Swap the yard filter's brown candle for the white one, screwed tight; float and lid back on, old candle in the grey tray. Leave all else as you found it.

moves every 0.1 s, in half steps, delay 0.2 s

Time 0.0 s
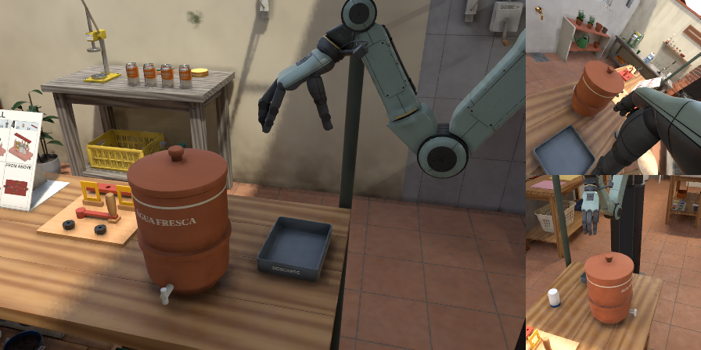C526 R518584482500600500400500499115t519487648i527625649m505626650r484626645e596594467

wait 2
Ri501500500m501500500r500488501
Ri502500500m502500500r500451492
Ri503500500m502500500r502431465
Rm502500500r503443438
Rr504475447
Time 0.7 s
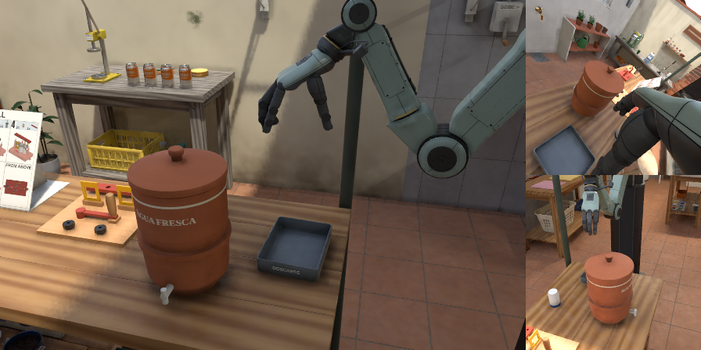C526 R518584482500600500400500499115t519487648i529625649m507626650r483573634e596594467

hold
Rr500500492
Ri500499500
R486492495t500504501i500494501m500496500
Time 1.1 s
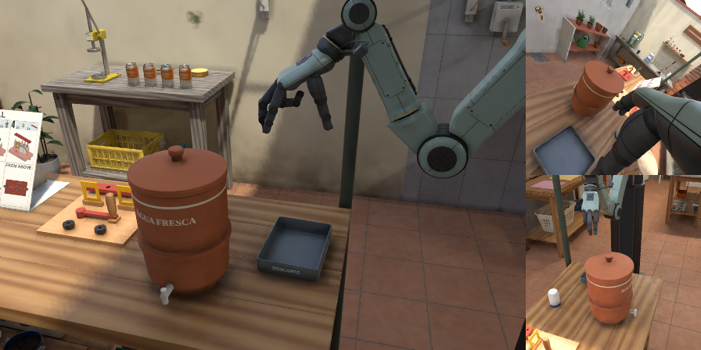C526 R518584482500600500400500499115t519487647i530625649m508626650r487548581e596594467

R465480487t500507501i500491501m500493500
R443468478t500509501i500490500m500490500
R426458471t500510500i500490500m500490500
R416452466t500510500i500490500m500490500
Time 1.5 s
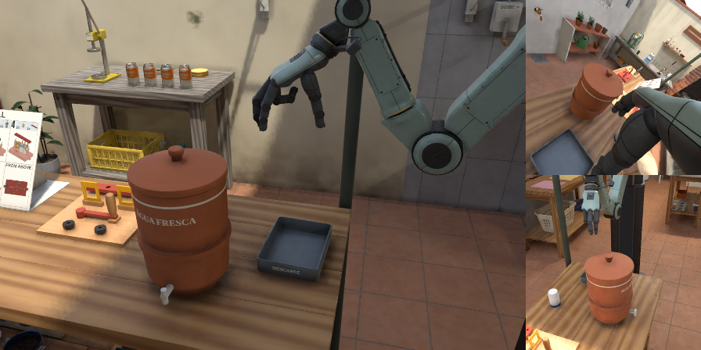C526 R511580479500600500400500499103t520494649i530615650m508618650r487548580e589591467

R414450466t500510500i500490500m500490500
R414450466t500510500i500490500m500489500
R414450466t500511500i500490500m500489500
R412452468t500511500i500496500m500489500
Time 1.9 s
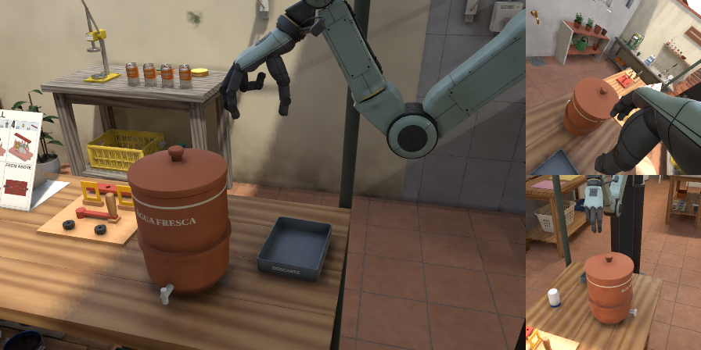C526 R492569472501600500400501499076t520507649i530601650m508605650r487548580e573578464

R412452468t500509500i500495500m500495500
R414450468t500503500m500495500
R414450468t500502500
R418452470t500503500i500498500m500497500r500500499
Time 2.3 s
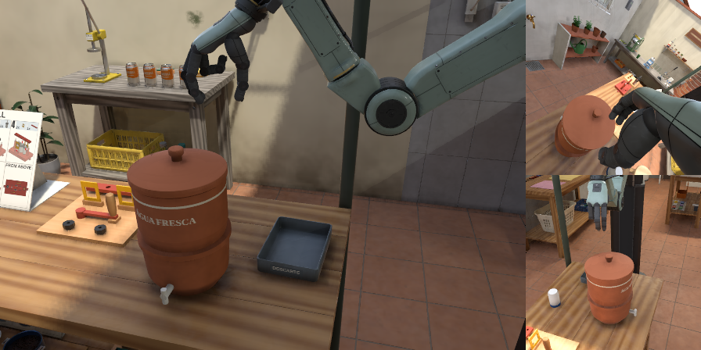C526 R473558464502600500400502498057t520518649i530594650m508595650r487548580e559563461

R428458471t501513498i500493499m500493498r500500497
R443468478t500501500i500499500m500499500r499500500
R461478485t499497500m500502500r500500501
R478488492m500504501
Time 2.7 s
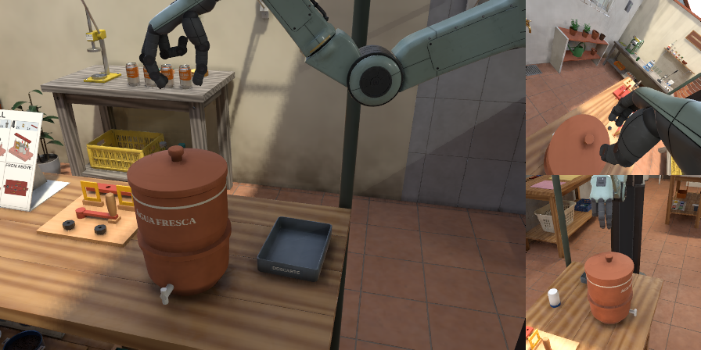C526 R457549458501600500400501498044t520526648i530589650m508589649r487548578e550548457

R492496499t500497500
hold
hold
R500500500
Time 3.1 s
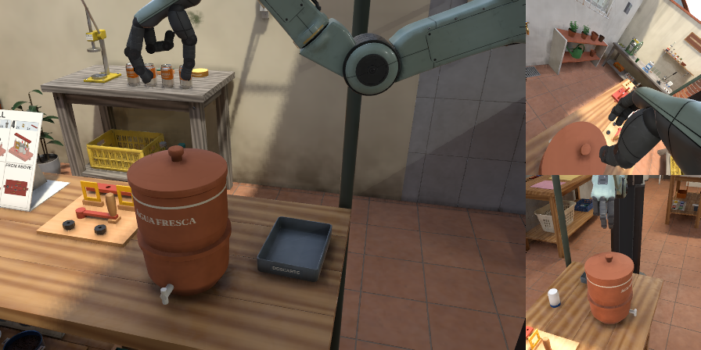C526 R454547457500600500400500499053t519520648i530592650m508593650r487548579e549545456

R500504500
R500514500e500516500
R500530500e500530500
R500542500e502540500
